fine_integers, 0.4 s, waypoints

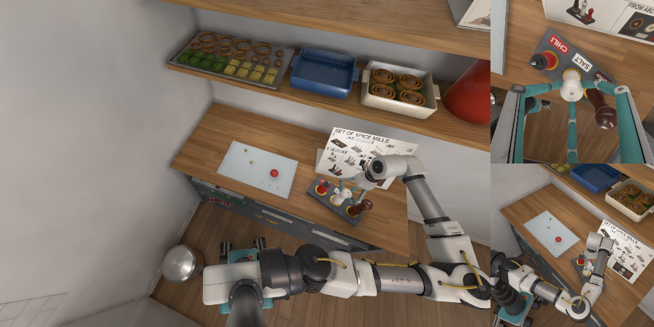R 316 -550 160, 0 -1 -100, -64 -77 0, 44, tips 0 -29 198, 24 15 199, -25 15 199. Base. Camera 65 -19 1011, 48 -4 -87, -10 -100 -1
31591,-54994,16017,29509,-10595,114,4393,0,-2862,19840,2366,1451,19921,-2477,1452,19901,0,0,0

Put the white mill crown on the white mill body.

31608,-54965,16637,29492,-10656,89,4863,0,-3134,19864,2606,1619,19940,-2718,1588,19910,3,2,0
